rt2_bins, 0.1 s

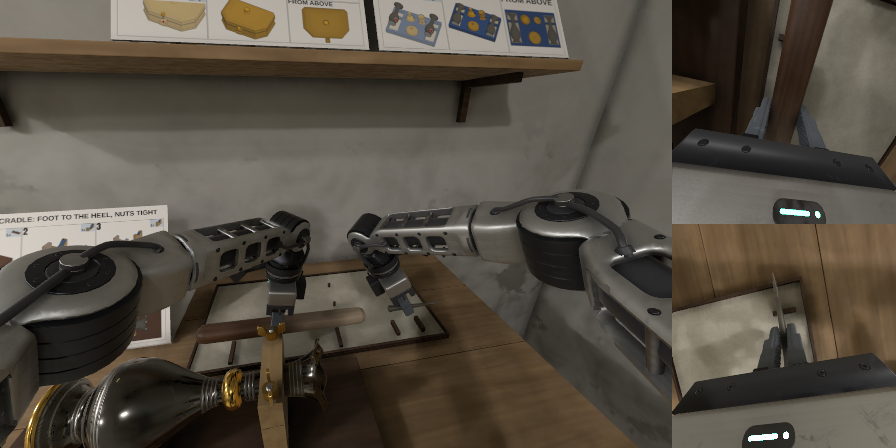R 569 -258 67, 1 -46 -89, -100 -1 0, 10. L 565 23 65, -1 19 -98, 100 0 0, 36. Base. Camera 131 -17 464, 90 -17 -39, -19 -98 0

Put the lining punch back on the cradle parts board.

0 128 128 121 128 128 128 254 128 128 122 127 127 128 254 128 128 128
